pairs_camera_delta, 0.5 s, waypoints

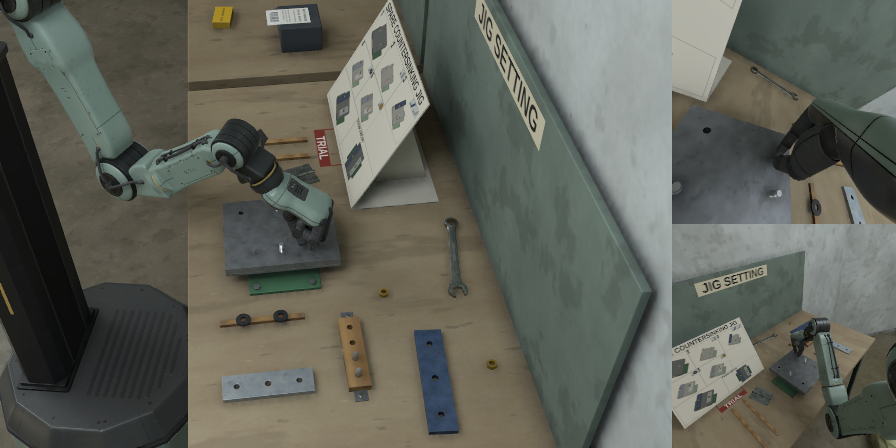R -51 29 1609, 0 72 70, 98 15 -16, 0, tips 19 43 149, 22 66 151, 8 54 76, -14 52 68. Base. Camera 1223, 0 -72 -70

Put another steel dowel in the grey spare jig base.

position x=+0 y=+4 z=+4 grip=+1 thumb thumb_x=+2 thumb_y=+12 thumb_z=-3 index index_x=+2 index_y=-13 index_z=-5 middle middle_x=+0 middle_y=+0 middle_z=+0 ring ring_x=+0 ring_y=-1 ring_z=+0
